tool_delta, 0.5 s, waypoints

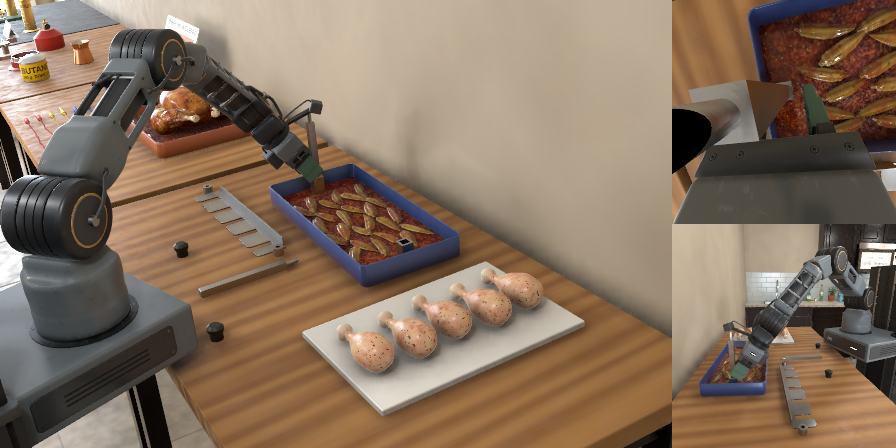R -125 662 1640, 52 82 25, 43 0 -90, 46. Base. Camera 734, -4 44 90, 100 10 0

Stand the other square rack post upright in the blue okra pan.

R494510440499484500500 B500500500
